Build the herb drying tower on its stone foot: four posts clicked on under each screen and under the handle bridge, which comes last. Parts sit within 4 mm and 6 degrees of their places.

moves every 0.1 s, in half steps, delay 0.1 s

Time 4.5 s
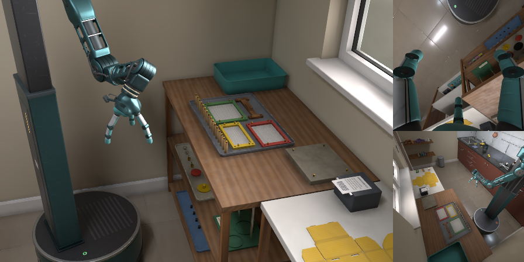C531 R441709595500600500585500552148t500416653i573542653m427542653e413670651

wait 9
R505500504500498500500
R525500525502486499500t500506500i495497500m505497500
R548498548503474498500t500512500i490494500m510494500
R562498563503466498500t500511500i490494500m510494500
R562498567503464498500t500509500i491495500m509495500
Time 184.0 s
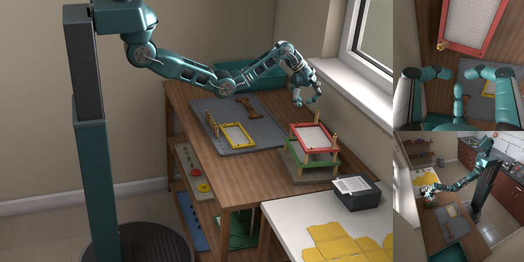C531 R604708651510600499401510512027t500478636i519511636m481511636e525680638

R407536555499496506500
R409534554499496506500
R409534554500494504500
R407534555500494504500
R407534555500496504500
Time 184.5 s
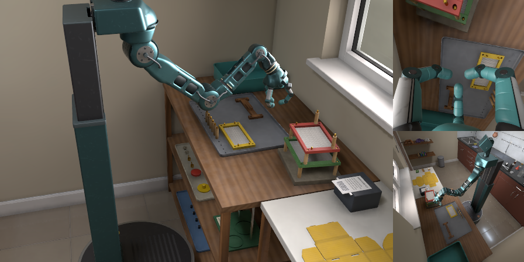C531 R579717666507600499401507508027t500478636i519511636m481511636e510697645

R409532554500496504500
R410532553500494504500
R409534554499494506500
R409534554500494504500
R409532554500494504500
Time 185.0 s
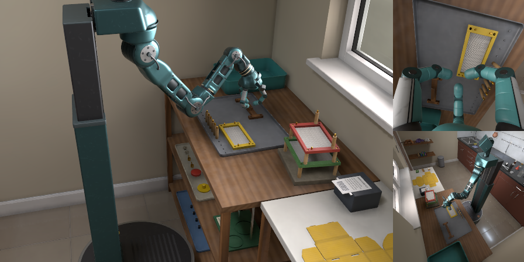C531 R555726681504600499400504503027t500478636i519511636m481511636e494708649

R409532554500496504500
R410532555500496504500
R409532554499496503500
R409534554499496503500
R412534552500496504500
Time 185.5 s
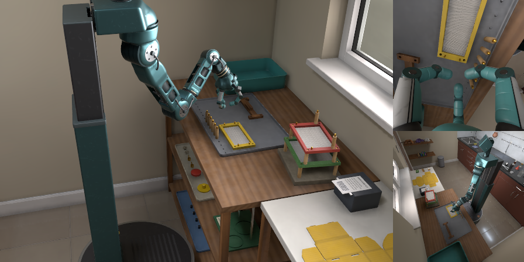C531 R531734695502600499400502499027t500478636i519511636m481511636e479713652

R421534546
R432532539501498502500
R453532527
R473530517
R488520507
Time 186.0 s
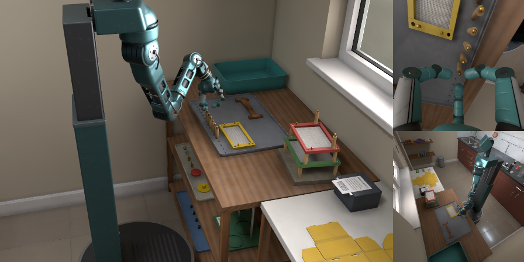C531 R513743705501600500400501497027t500478636i519511636m481511636e469716653

hold
hold
hold
hold
R500520500t500503500i498499500m502499500
R500540500t500506500i496498500m504498500
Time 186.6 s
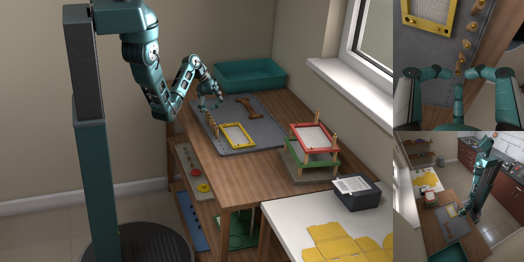C531 R513745706500600500400500497027t500478636i519511636m481511636e468716652

R500544500
R500532500t500504500i496498500m504498500
R500518500t500503500i496498500m504498500
Rt500503500i496498500m504498500
Rt500503500i496498500m504498500
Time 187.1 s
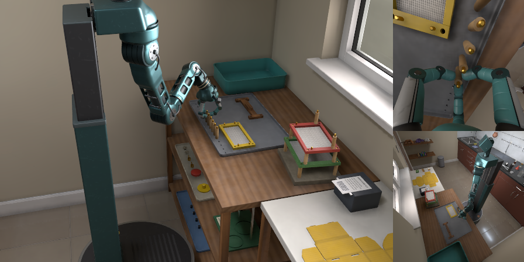C531 R512753706500600500400500497014t500485636i514508636m486508636e467718650

R500496500t500504500i496498500m504498500
R500486500t500502498i496497497m504498497
R502472499t500510492i486492488m514492488
R506446491t500516486i478487478m522487478
R513424483t500517485i477487476m523487476
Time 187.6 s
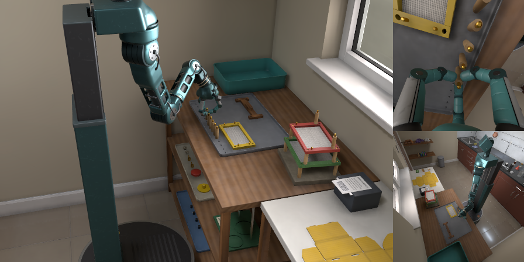C531 R513749706500600500400500497009t500488635i511506636m489506635e467717651

R520422476498502501500t500517486m523487477
R528434469498504501500
R544454449500506500500
R559470431500508500500
R567478419498512501500
